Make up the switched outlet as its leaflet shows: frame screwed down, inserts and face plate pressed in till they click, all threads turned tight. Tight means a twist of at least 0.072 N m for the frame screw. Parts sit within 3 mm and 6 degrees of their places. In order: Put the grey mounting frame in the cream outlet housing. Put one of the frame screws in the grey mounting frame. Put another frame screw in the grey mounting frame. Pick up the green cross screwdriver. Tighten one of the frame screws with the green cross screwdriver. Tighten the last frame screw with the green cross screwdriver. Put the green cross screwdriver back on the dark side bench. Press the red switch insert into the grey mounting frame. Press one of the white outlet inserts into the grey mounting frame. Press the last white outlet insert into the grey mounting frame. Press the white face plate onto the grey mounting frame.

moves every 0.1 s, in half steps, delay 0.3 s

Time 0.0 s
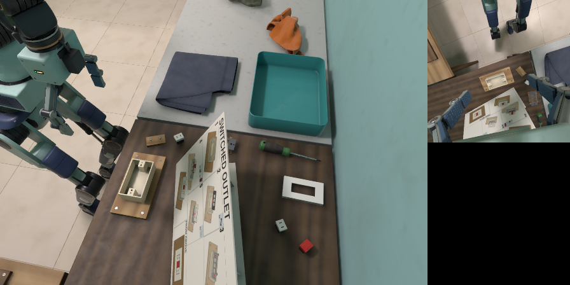C556 R425627359500600500525500597138e359533412

hold
R500496500
R500484500e500484500
R500468500e500466500
R500456500e500458500
R500450500e498458501
R500452500e498460501
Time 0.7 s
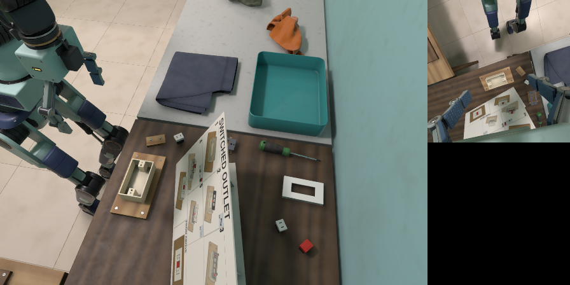C556 R425623358500600500525500597138e359529412

R500458500e500460500
R500462500e500460500
R500460500e502460499
R500462500e500460500
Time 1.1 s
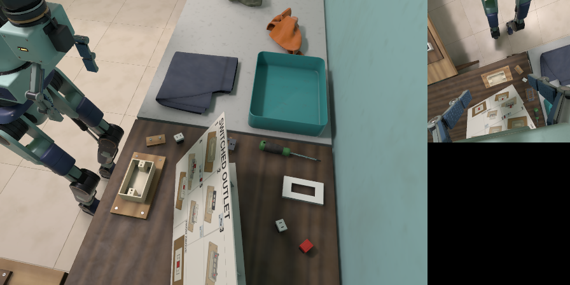C556 R425613359500600500525500597138e359520412

R500464500e502460499
R500470500e503460498
R500484500e503474498
hold
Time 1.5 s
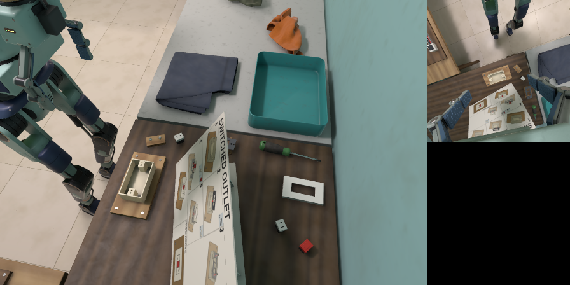C556 R425604359500600500525500597138e359511412

hold
hold
hold
R509508504500506500489
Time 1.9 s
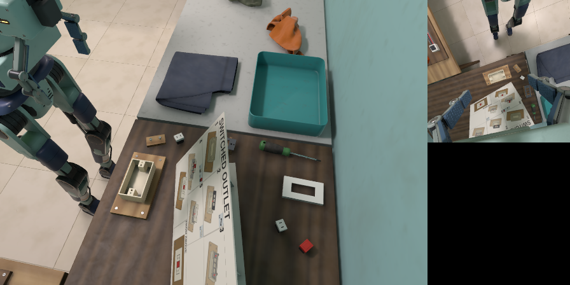C556 R425602359500600500525500597138e359508412

R521520508498512501500
R540538515498522501500
R556554522497530499500
R568566526496538500500
R573570528496542500500
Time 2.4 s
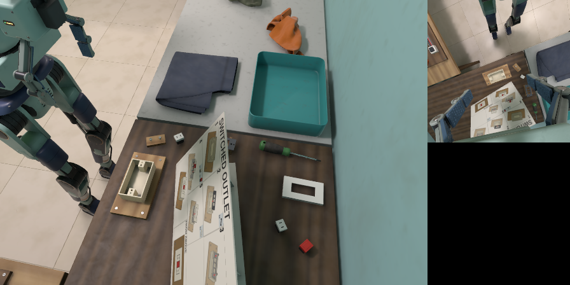C556 R427604359499600500530501596129e361508411

R577574530494542499500
R574572529493542497500
R574572529495542496500
R575572527495542496500
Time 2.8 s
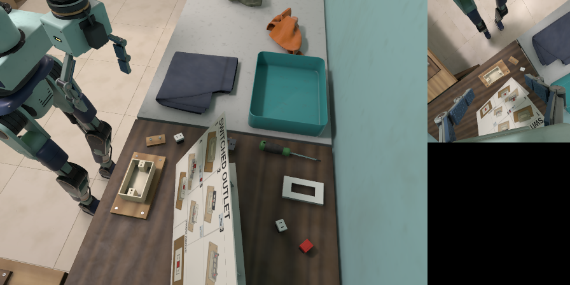C556 R443620366498600497558504581127e377514408

R575572527495542496500
R576572528495542496500
R576572528493542497500
R576572528492542495500
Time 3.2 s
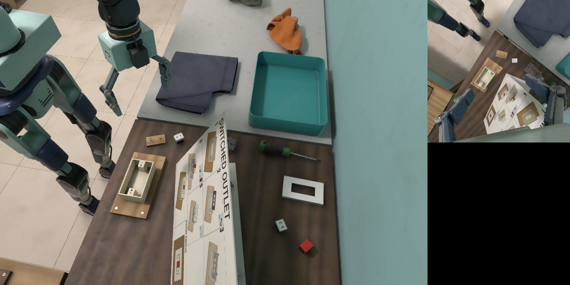C556 R459636372497600494581506558127e394524409

R577572530494542494500
R578572527494542494500
R577574523494542494500
R574574518493542493500
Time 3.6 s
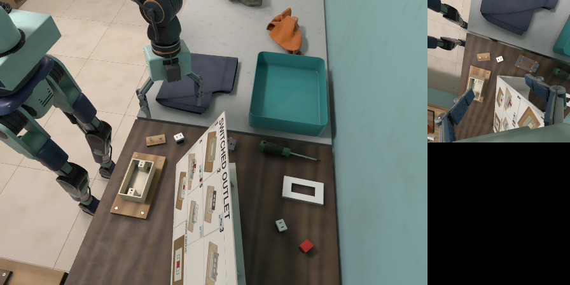C556 R476652379496599490596507529127e411539413

R570572507493540493500
R564570498496536493500
R554564493496532493500
R541556491496526493500
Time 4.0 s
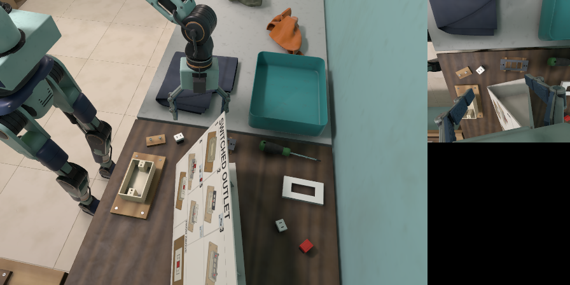C556 R490667383495599487600505500127e422554417

R526544496497514495500
R511538495
R503528498
R501518497
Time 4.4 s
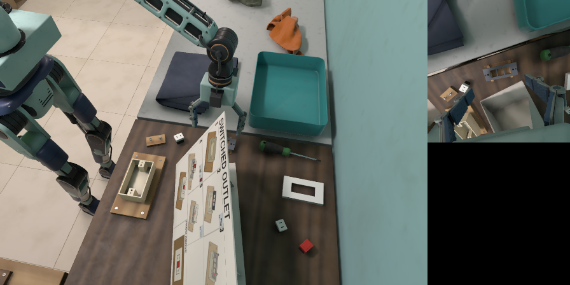C556 R503682383495599485597501474127e430579416

R502506499
hold
hold
R500498500500502500500
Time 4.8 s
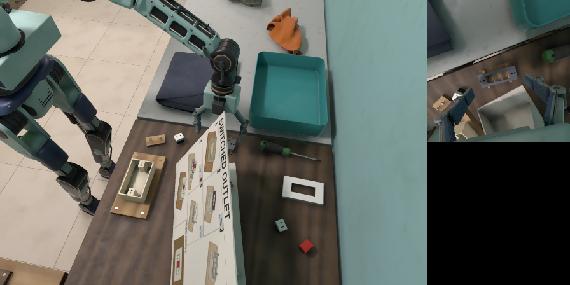C556 R503688382495599484596500473127e430582416

hold
R500500500
hold
hold
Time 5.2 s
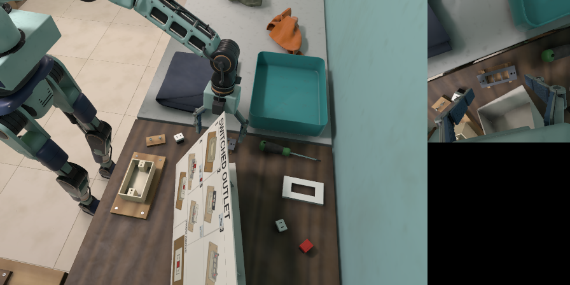C556 R504688382496599485596500473127e430582416

R500508500
R499516503500498500500
R499526503
R498530504
R499528503
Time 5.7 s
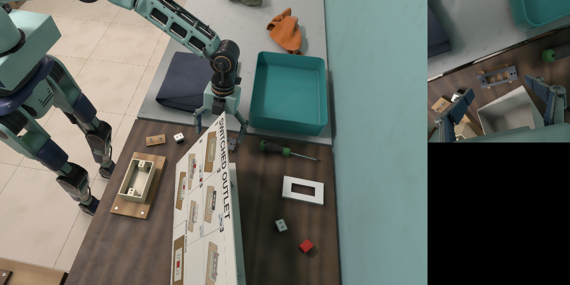C556 R503689382496599485596500473127e430582416

R499522503
R500516500
R502508499
hold
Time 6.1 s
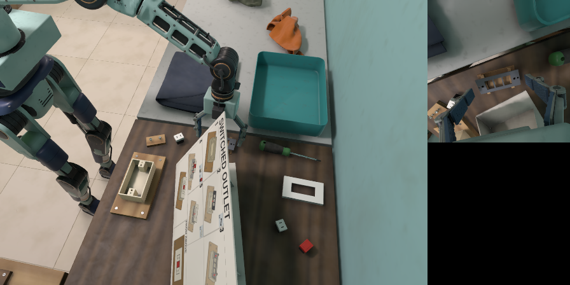C556 R503695383495599484596500473127e431587416

hold
R500500500502500499473
hold
hold
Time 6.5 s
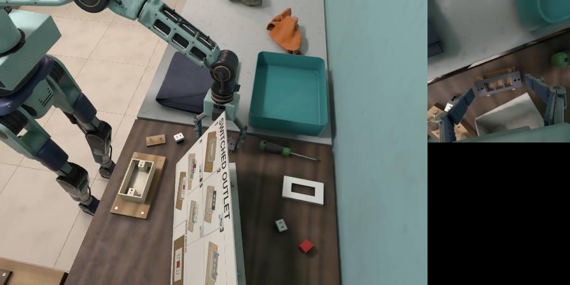C556 R503697383496599485596500473127e431588416

hold
hold
hold
hold
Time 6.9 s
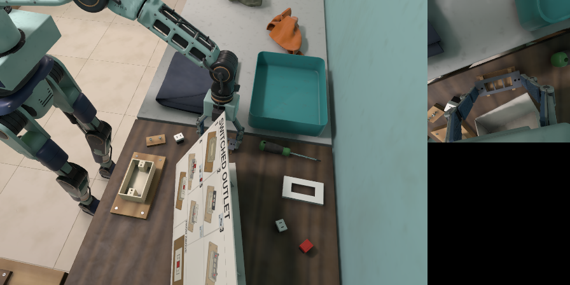C556 R503696383496599485596500473109e431587415

hold
R500490500
R498474501
R498448501
R494428501498502501500
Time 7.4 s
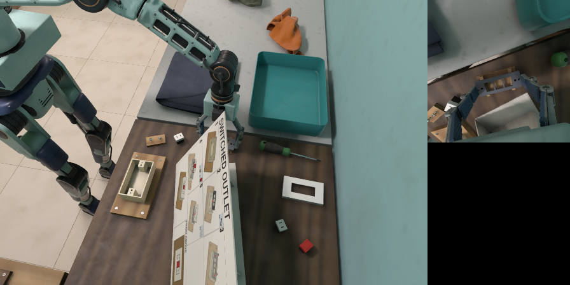C556 R503696383496599485596500473109e431587415

R473422510500512500500
R450430519502524499500
R426452524503536501500
R411472527503544501500
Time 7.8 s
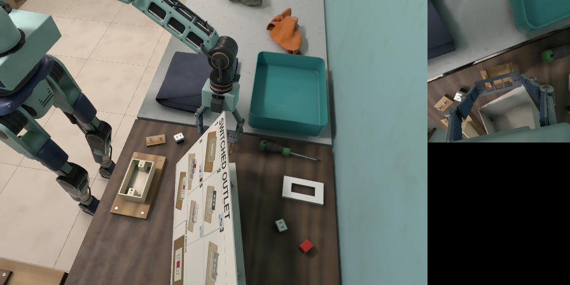C556 R502684384496599485596499472109e430578417

R405484514503548501500
R404486500503548501500
R406488485504548502500
R412490472504548502500
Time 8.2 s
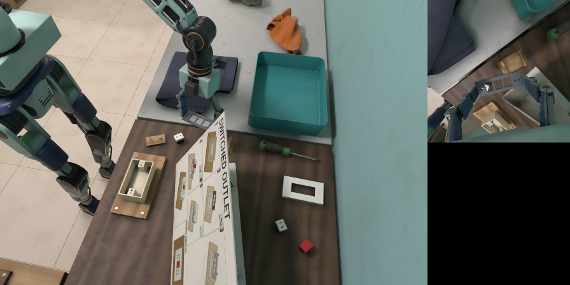C556 R482674389494599488581498442109e421553425

R426496452503548501500
R439500434501548502500
R446502420500548504500
R450504418500548504500
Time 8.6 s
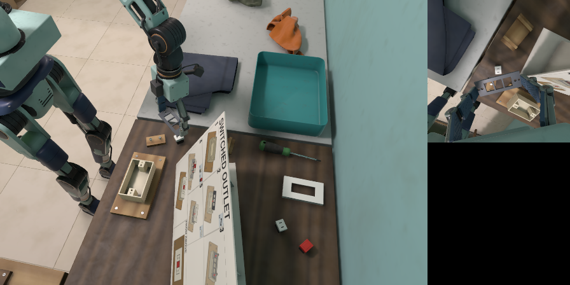C556 R465672384491599493559499419109e416545424

R450504415499548503500
R450504415499546503500
R456504424499542503500
R462504430498540504500
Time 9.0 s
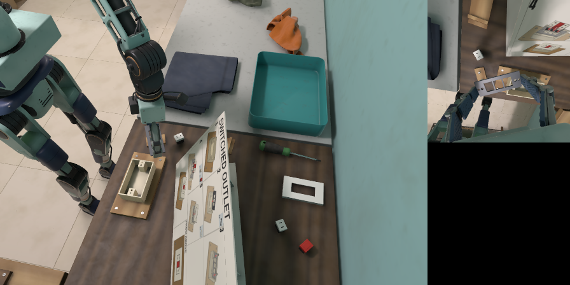C556 R452673364487599498520501402109e416545414

R465506439498534504500
R472512451498526501500
R483522473498514501500
R494530490498506501500
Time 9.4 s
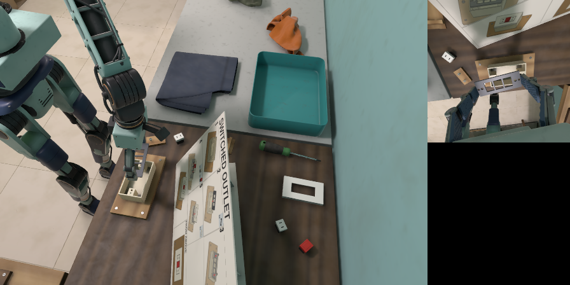C556 R443674349484599502490500401109e416549405

R501526497
R500516500
hold
hold
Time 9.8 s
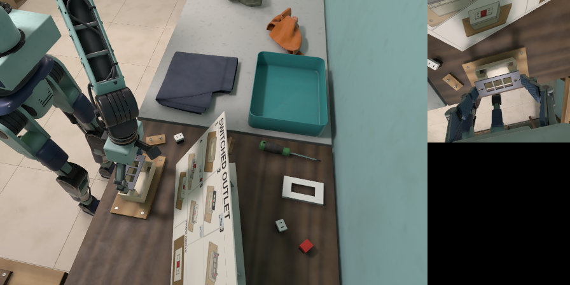C556 R441679345484599502482500402109e417553402

hold
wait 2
R502508499
R503514498
R504518500503500501500
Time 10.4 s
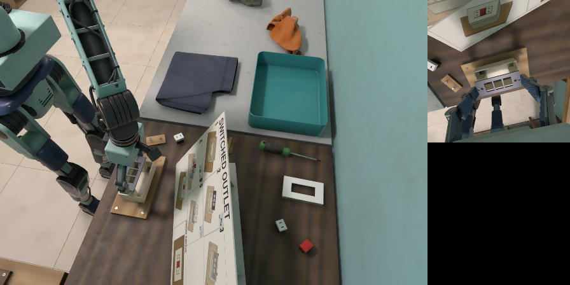C556 R441680345484599502483499402109e418554401

R503520501
R502518499
R502514499
R500512500
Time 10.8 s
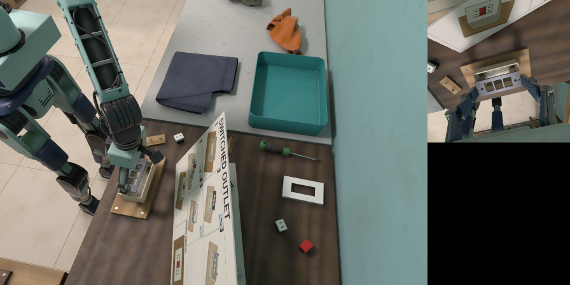C556 R442683345484599503483501402109e419556400

R500510500
hold
hold
R501502502501500502513
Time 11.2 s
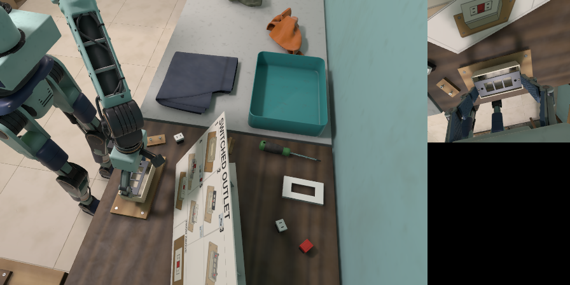C556 R442686345484599503483500402109e420559399

hold
hold
hold
hold
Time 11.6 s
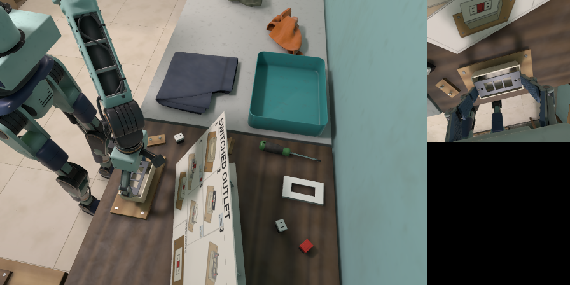C556 R442686345483599503483500402112e420559399

hold
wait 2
R500486500
R500472500500498500460
R502464508503484498460
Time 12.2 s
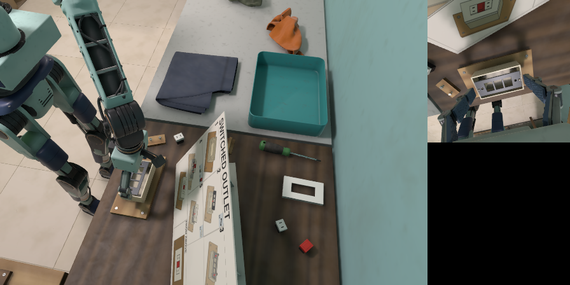C556 R442687345483599503483500402122e420559399

R505466516505466497460
R506478522507450496460
R507492531509438495500
R507500531509434495500
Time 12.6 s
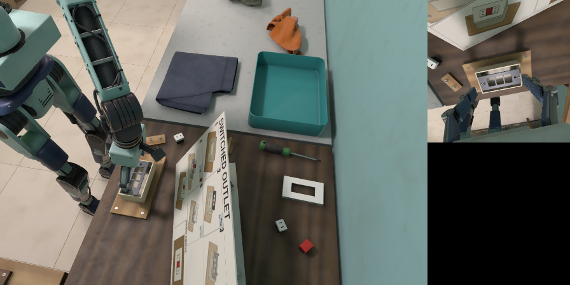C556 R442681346484599503491502400110e419555400

R510500531509432495500
R509498530509434495500
R509498530509436495500
R509500530507434496500
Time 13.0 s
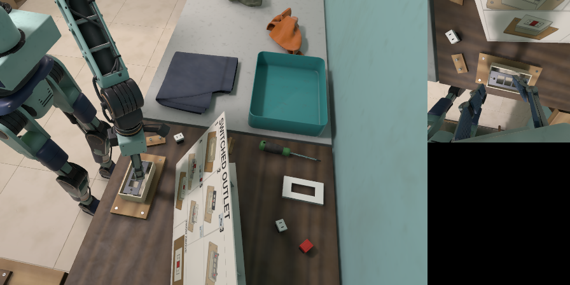C556 R444679354487599502544508411075e414548401

R510500531507434496500
R508500533507434496500
R508498528506434494500e483482487
R507500531506434494500e483484487
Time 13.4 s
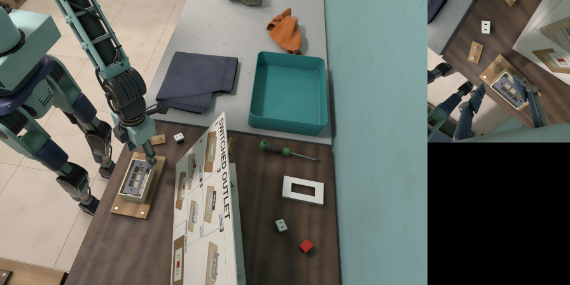C556 R446679361489599502582510444076e411544400

R510498531504434495500e485488491
R510500531505434497500e488490491
R509500530505436497500
R509500530504434495500
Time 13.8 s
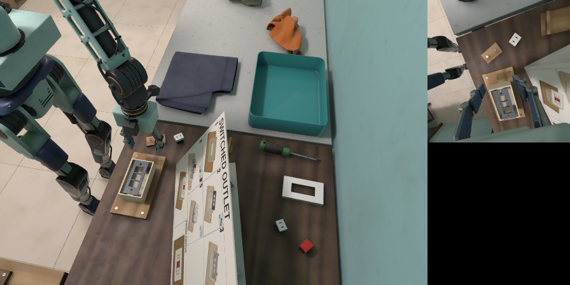C556 R448678367493600501599507493076e408540398

R507498531502434496500
R509498530502434496500
R509500530502434496500
R509500530502434496500
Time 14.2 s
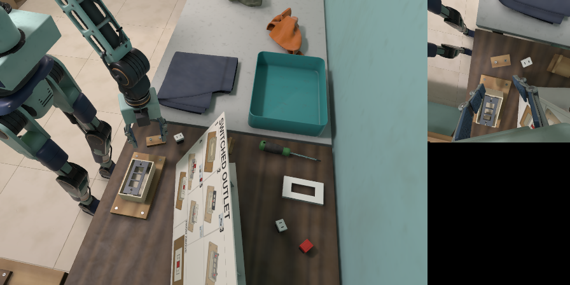C556 R450678374495600500590504542076e406538397

R509498530502436496500
R507500531501436497500
R508500528501440497500
R507506524501452497500
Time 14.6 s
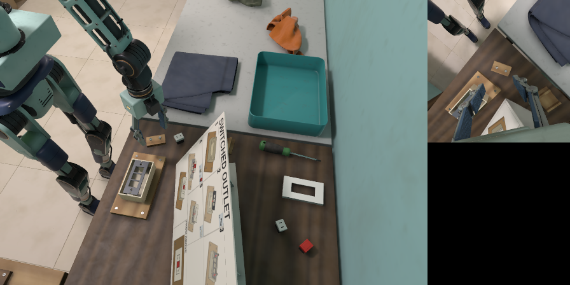C556 R452678381498600500558501581076e404537396

R504514518501462497500
R502528511500478500500
R502534503500492500500
R501528502
